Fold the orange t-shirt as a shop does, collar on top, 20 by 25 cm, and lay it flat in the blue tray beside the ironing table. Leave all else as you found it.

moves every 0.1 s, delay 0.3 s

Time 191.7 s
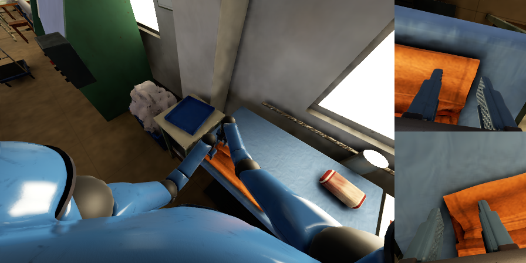C555 R546709369496600497572500431046e553632293 L521709345506600507427499569046e469649276 E510555

R502507497 L501507498
R502506497 L501506498
R501504498 L500504499
hold
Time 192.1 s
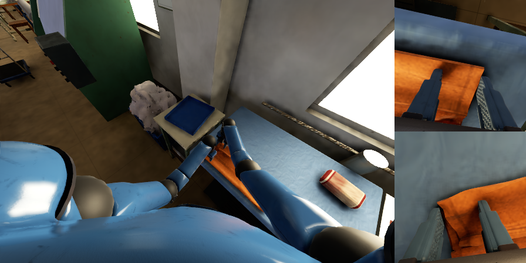C555 R547713367496600496572500431046e554632293 L521713344506600507427500569046e469648276 E510555

L500502499
hold
hold
hold
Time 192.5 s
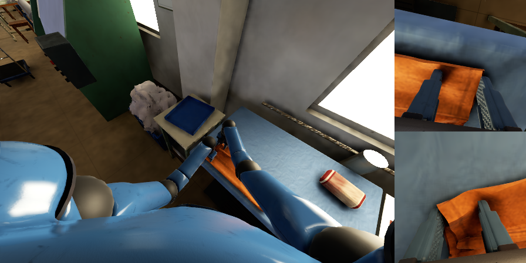C555 R547714367497600497572500431045e554632293 L521714344506600507427500569046e469648276 E510555

R501502499499500500490 L500502499499500500490
L500502499499500500490
L500502499500500500490
L500502499500500501490
hold
R499502500501500501497
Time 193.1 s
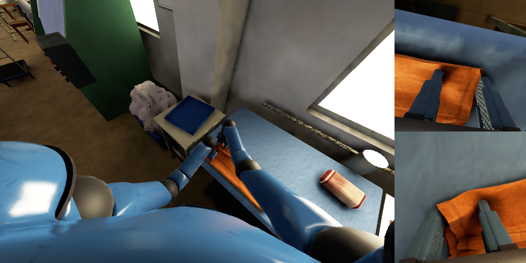C555 R547714367497600496572500431045e554632293 L522714344506600507427500569036e470648277 E510555

R499502500
hold
hold
hold
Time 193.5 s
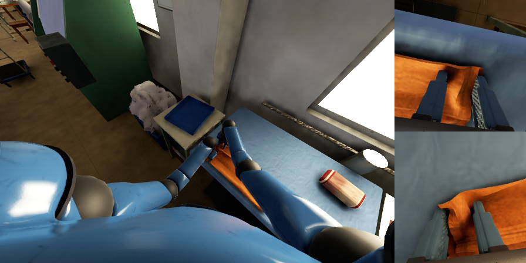C555 R547714367497600497572500431033e554632293 L521714344506600507427499569034e469648277 E510555

R499502500500500500490 L499502501500500500490
R499502500500500500490 L499502501500500500490
R499502501500500501497 L499502500500500500490
hold
L500502501500500500495
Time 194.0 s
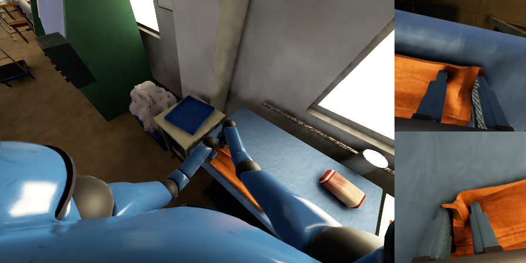C555 R547714367497600496572500431024e554633293 L521714344506600507427500569034e469648277 E510555

hold
hold
L499502501
hold
